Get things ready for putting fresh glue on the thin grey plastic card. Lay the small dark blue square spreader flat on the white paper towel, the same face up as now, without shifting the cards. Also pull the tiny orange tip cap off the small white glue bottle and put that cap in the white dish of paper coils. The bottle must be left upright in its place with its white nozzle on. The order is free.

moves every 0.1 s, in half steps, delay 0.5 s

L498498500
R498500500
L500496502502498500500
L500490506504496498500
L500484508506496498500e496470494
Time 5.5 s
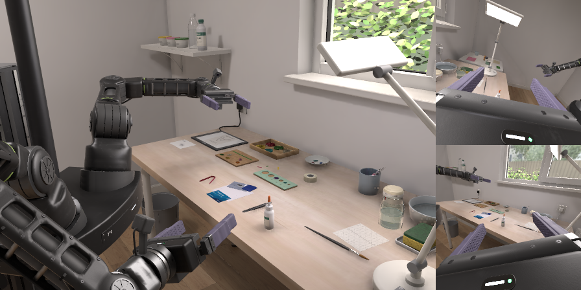C519 R490597424546507588585467458110e396538379 L510575576541507409410490458110e400566618

L500478510510494498500e494456490
L502472512512492498500e488446484
L504468512514490496500e488438480
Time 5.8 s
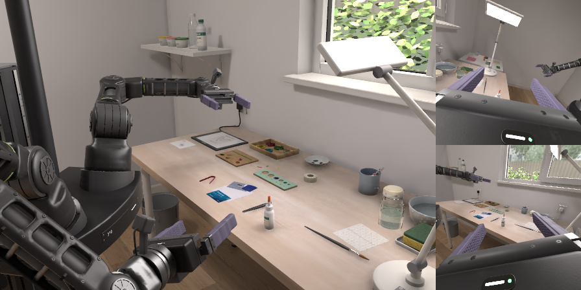C519 R490597424546507588585467458110e396538379 L510575576541507409410490458110e400565618

L506468510516490496500e490432474
L510468508518488498500e494424468
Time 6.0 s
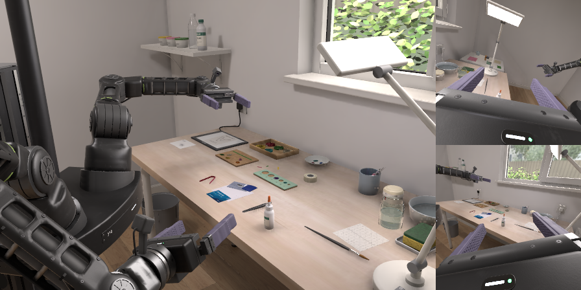C519 R490597424546507588585467458110e396538379 L510574577543509410410492456110e399562617

L514470506520488500500e498420460
L518474502522488500500e506416454
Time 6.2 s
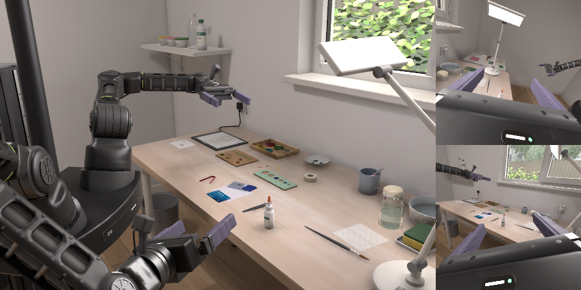C519 R490597424546507588585467458110e396538379 L510571578545512412411494454110e398557616

L522480498522488500500e514414446
L528490494522488502500e524416440
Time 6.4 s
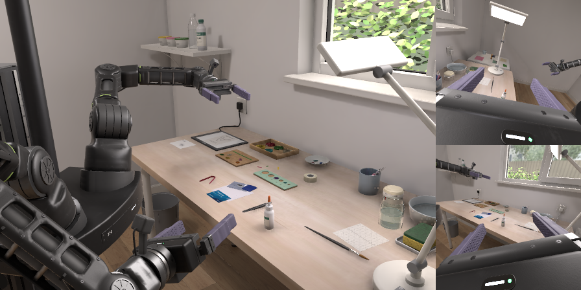C519 R490597424546507588585467458110e396538379 L511568580549517414413498450110e397549613

L534504492524490504500e534420436
L538516490524490508500e546426434
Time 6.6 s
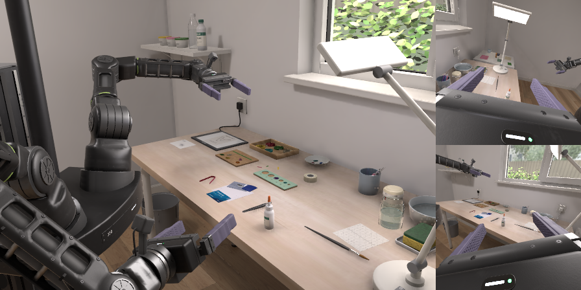C519 R490597424546507588585467458110e396538379 L512565580553523418416502446110e397540609

L542532488522490510500e556434432
L542548490522492512500e568444430
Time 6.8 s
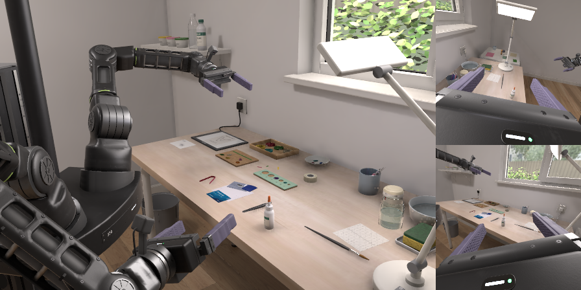C519 R490597424546507588585467458110e395538379 L515562580556530423418507443110e398531603

R500498500 L542564492522492514500e576456434
L540580496520492514500e582468438
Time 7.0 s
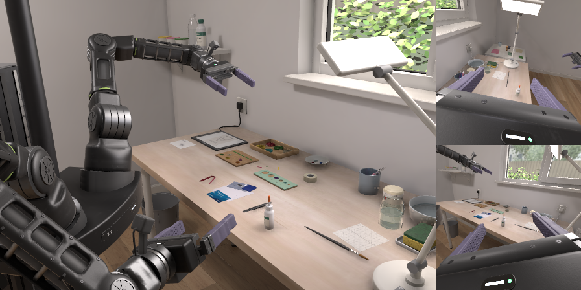C519 R490597424546507588585467458110e395538379 L518562580559537428420511440110e402522596

L532592500518492516500e586480444
L526602506516492518500
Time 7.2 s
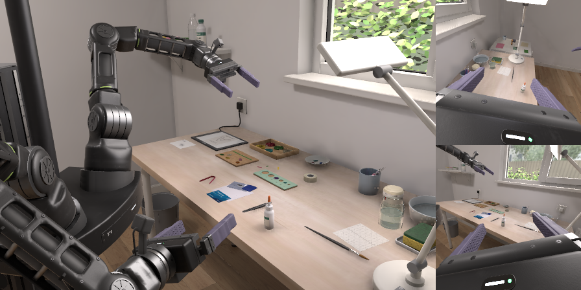C519 R490597424546507588585467458110e396538379 L523564579560545434422514439110e408514588

L518612510514492518500
L508614510512492518500
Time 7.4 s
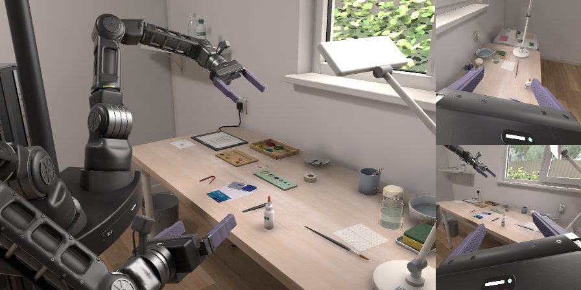C519 R490597424546507588585467458110e396538379 L527570578559553440423515438110e417509581

L498614512510492520500
L492612516510492518500
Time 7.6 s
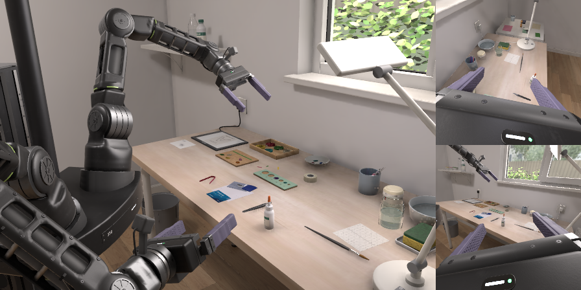C519 R490597424546507588585467458110e396538379 L532580577558561446424515437110e426507574

L486608516508492516500
L480598514506494516500
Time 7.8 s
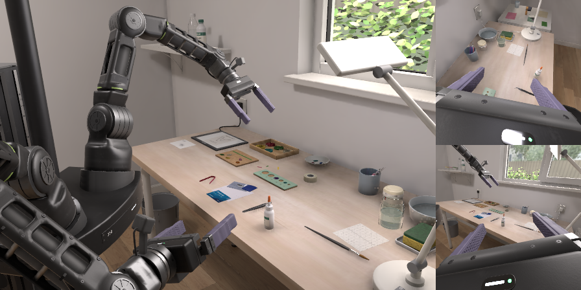C519 R490597424546507588585467458110e396538379 L535592578554568451425513435110e437507569

L476586512504494514500
L476574512504494512500
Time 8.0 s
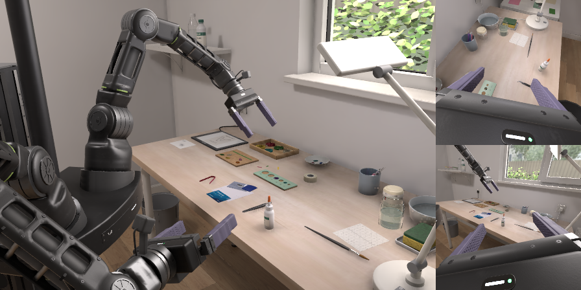C519 R490597424546507588585467458110e396538379 L535605579550574455426510434110e446510566

L478560508504496510500
L482544506504498508500
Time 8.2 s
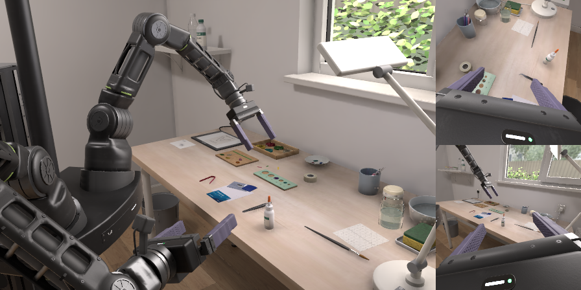C519 R490597423546507588585467458110e396538379 L534618580546578459427507432110e454513565

L488528504502498506500
L492512502
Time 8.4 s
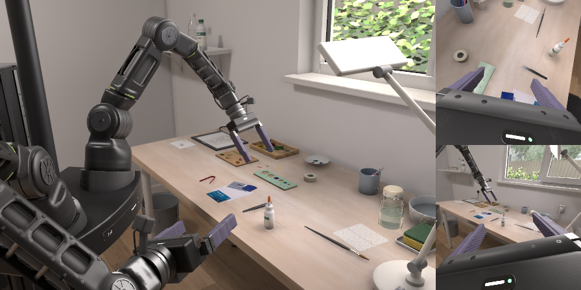C519 R490597424546507588585467458110e395538379 L532628582542582461428504431110e459517564

L496502502
hold
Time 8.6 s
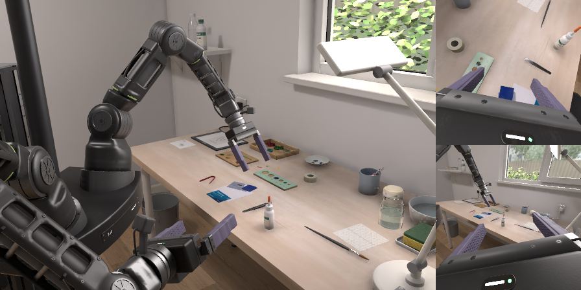C519 R490597424546507588585467458110e395538379 L530636583539584463429501429110e463519564

hold
hold
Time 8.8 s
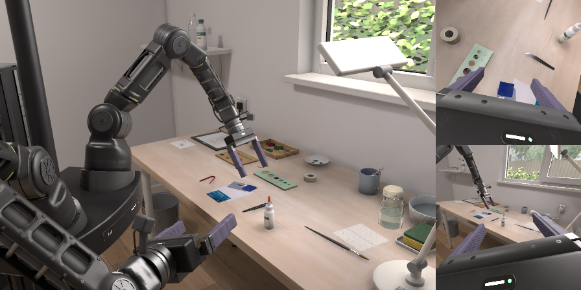C519 R490597424546507588585467458110e396538379 L528641583537585464430500429110e465521564

hold
hold
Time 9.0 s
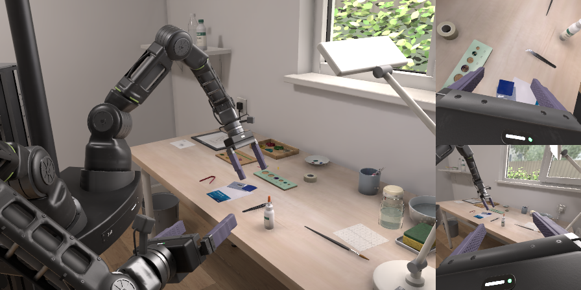C519 R490597424546507588585467458110e396538379 L527642583537586464430500429110e465521564

L498496500
hold
L498498502
hold
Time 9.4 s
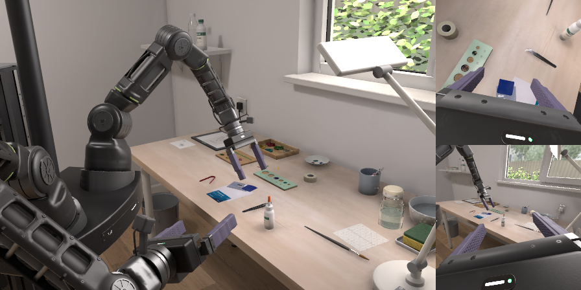C519 R490597424546507588585467458110e396538379 L527642584537586464430500429110e465521564

hold
L498510500500500500460
L496522500500500500460
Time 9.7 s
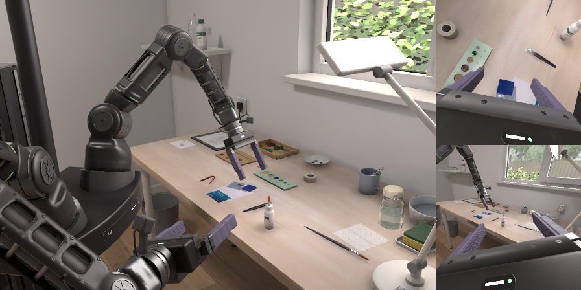C519 R490597424546507588585467458110e396538379 L527641583537586464430500429110e464521564

L496530500500500500460
L496534500500500500460
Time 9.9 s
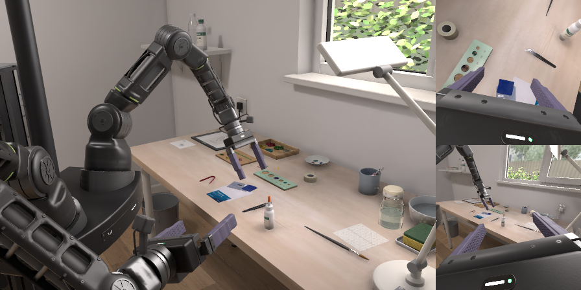C519 R490597424546507588585467458110e396538379 L527641584537586464430500428110e465521564

L496530502500498498467
L496522500
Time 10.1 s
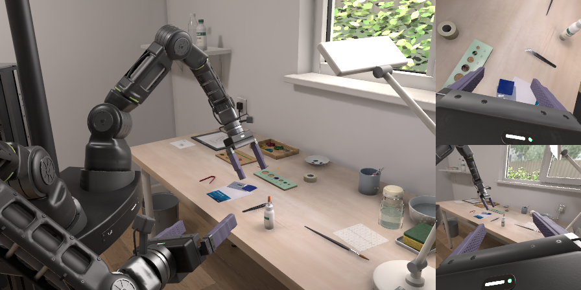C519 R490597424546507588585467458110e396538379 L527641584537586464430500429110e465522564

L496510500500500500500
hold
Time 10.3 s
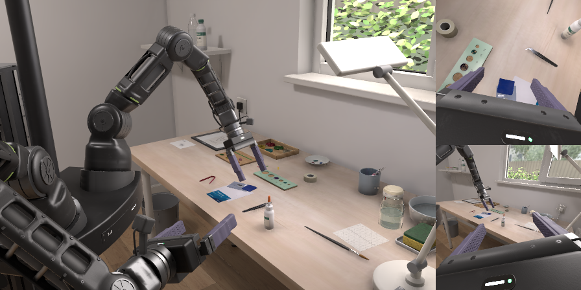C519 R490597424546507588585467458110e396538379 L527645584537586464430500429103e467523565

hold
hold
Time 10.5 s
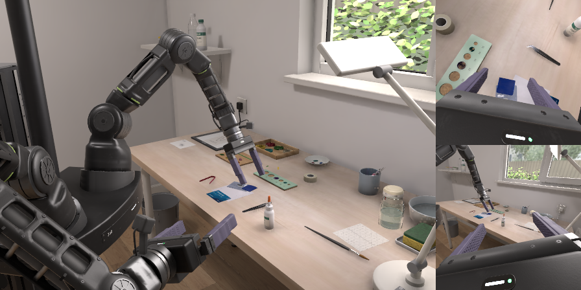C519 R490597424546507588585467458110e396538379 L527649584537586464430500428085e468525566

hold
L500500500
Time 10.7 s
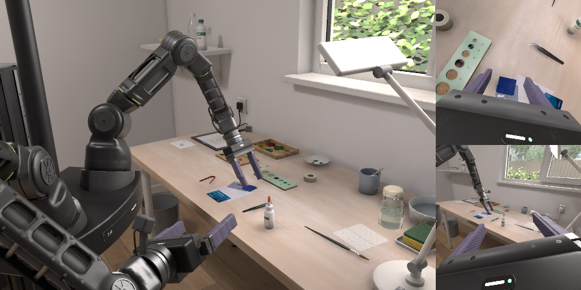C519 R490597424546507588585467458110e396538379 L526651584537586464431500428067e469526566

L500504500
L500508500
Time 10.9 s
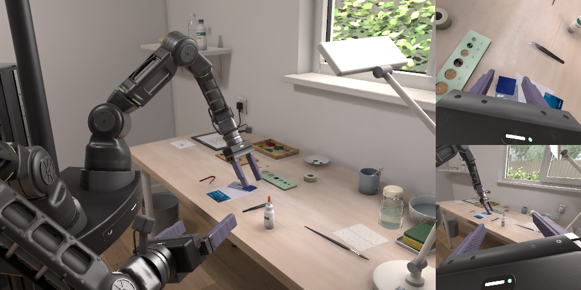C519 R490597424546507588585467458110e396538379 L526651584537586464430500428066e469526566

L500510500
L500508500
L498508500
L498508500
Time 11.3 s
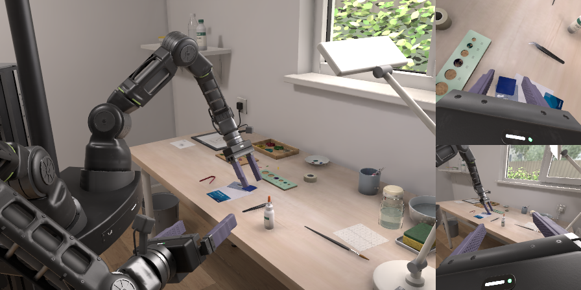C519 R490597424546507588585467458110e396538379 L527651584537586464430500428066e469527566

L498508500
L498508500
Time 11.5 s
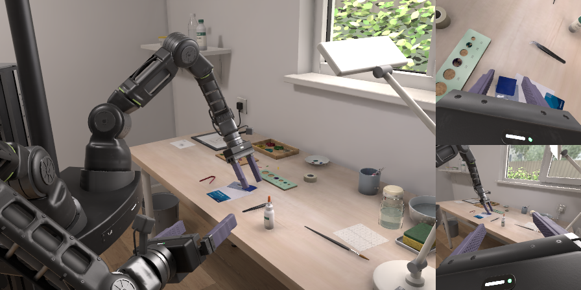C519 R490597424546507588585467458110e396538379 L527653583537586464430500428066e470527566

L498508500
L500508500
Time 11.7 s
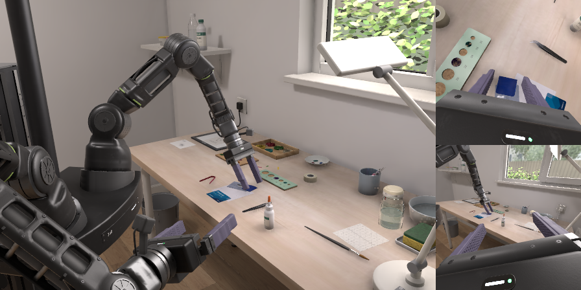C519 R490597424546507588585467458110e396538379 L527653583537586464430500428066e470528567

L498498500
hold
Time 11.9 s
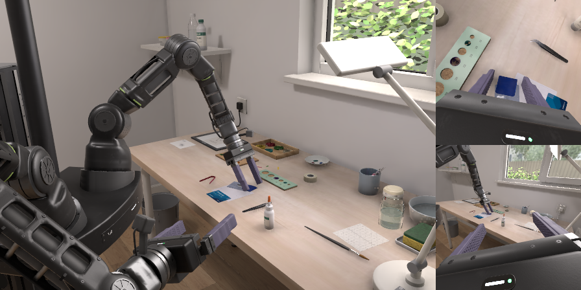C519 R490597424546507588585467458110e396538379 L527655583537586464430500428066e471529567

L500500500
hold
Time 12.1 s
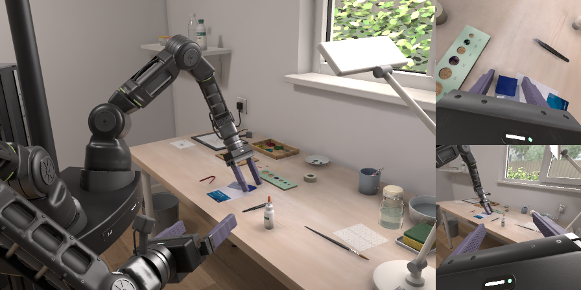C519 R490597424546507588585467458110e396538379 L527655583537586464430500428066e471529567

hold
hold
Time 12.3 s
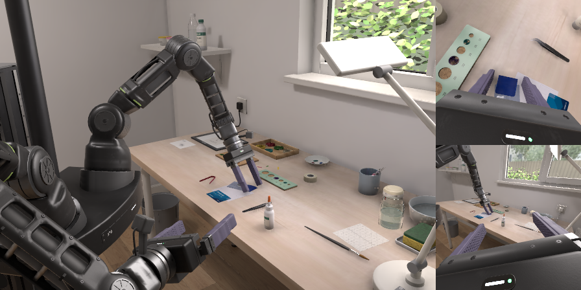C519 R490597423546507588585467458110e396538379 L526655583537586464430500428066e471529567

hold
L500498502
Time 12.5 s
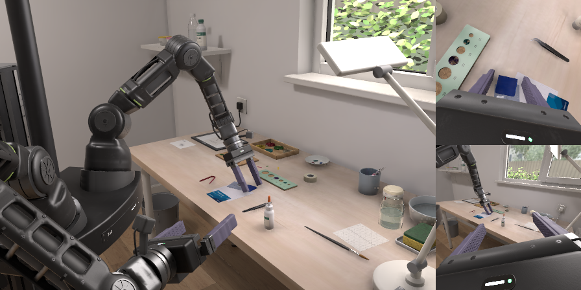C519 R490597424546507588585467458110e396538379 L526655583537586464430500428066e471529567

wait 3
L498498500500500500476
hold
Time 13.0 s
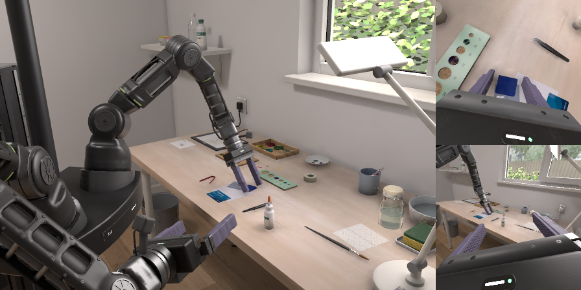C519 R490597424546507588585467458110e396538379 L527655583537586464430500428066e471529567

hold
hold
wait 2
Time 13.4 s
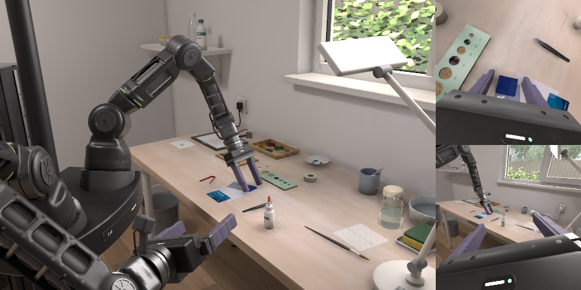C519 R490597424546507588585467458110e396538379 L527655583537586464430500428066e471529567

hold
hold
hold
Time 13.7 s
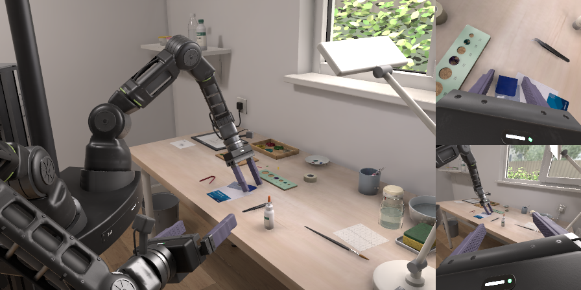C519 R490597424546507588585467458110e396538379 L527655583537586464430500428059e471529567

hold
L498484500
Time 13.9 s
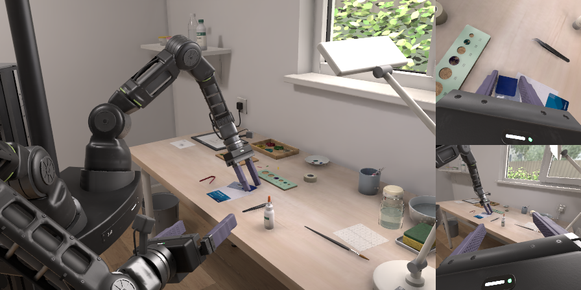C519 R490597424546507588585467458110e396538379 L527655583537586464430500428046e471529567

L500468498
L504454492
L514448484500498500500
L528456468500496500500
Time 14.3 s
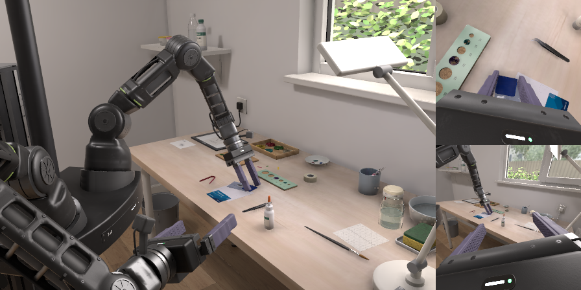C519 R490597424546507588585467458110e396538379 L527655583537586464430500428046e471529567

L540472452500494500500
L554484436500492500500
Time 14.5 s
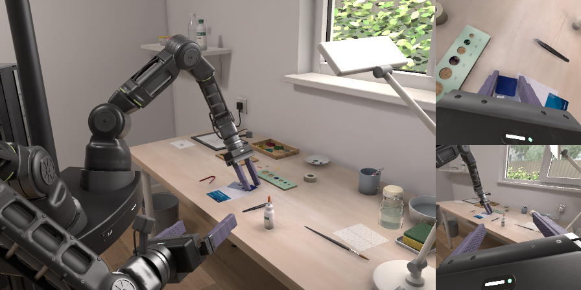C519 R490597424546507588585467458110e396538379 L527653583537586464430500428046e469527566

L564494426500490498500
L568496420500488498500
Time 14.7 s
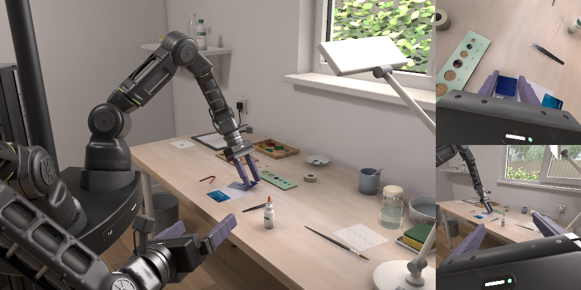C519 R490597424546507588585467458110e396538379 L528648582537586464431500428046e467523565

L568496420500488500500e520508448
L568496422500488500500e522514444
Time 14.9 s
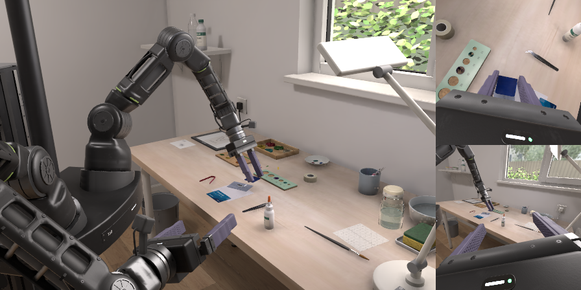C519 R490597424546507588585467458110e396538379 L531644578538586465432500427046e466521562

L568496422500488498500e522516446
L568496420500488498500
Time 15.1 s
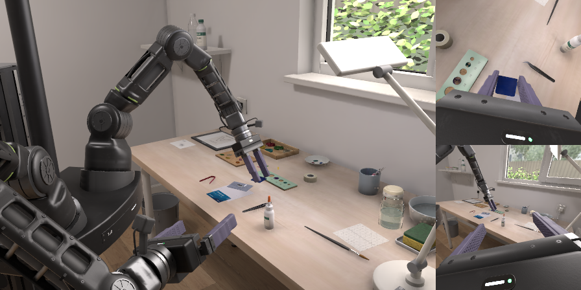C519 R490597424546507588585467458110e396538379 L538642570539586466434500425046e467521558

L568494420500490498500
L568496422500490498500
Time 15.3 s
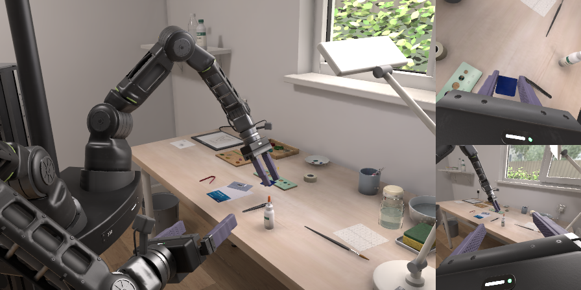C519 R490597424546507588585467458110e396538379 L546642562540586468438500422046e469522552

L568496422500488498500
L568496422500488498500
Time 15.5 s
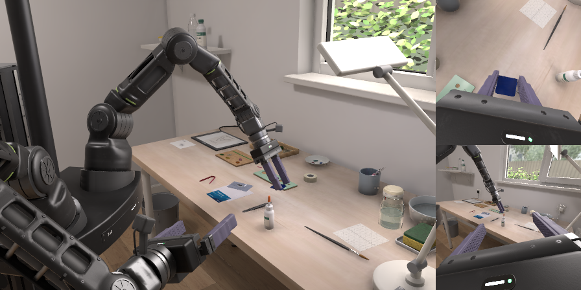C519 R490597423546507588585467458110e395538379 L553642553541586470441500419046e472524546

L568494420500490498500
L568494422500490498500
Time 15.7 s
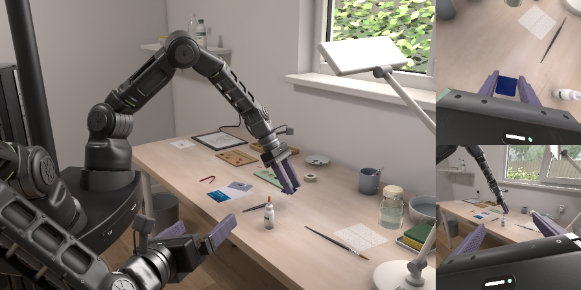C519 R490597423546507588585467458110e395538379 L561642544543586472445500416046e474527540

L568496424500488498500
L568498426500488498500
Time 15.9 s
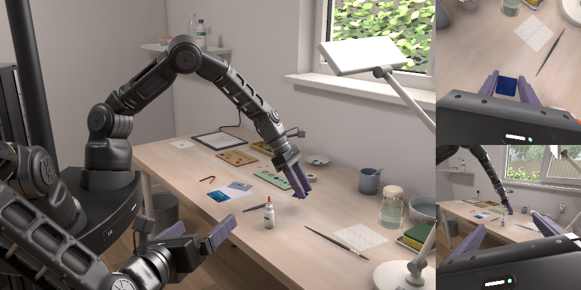C519 R490597423546507588585467458110e395538379 L569642535544586473448500414046e476530533

L564504430500490498500
L552520442500492498500
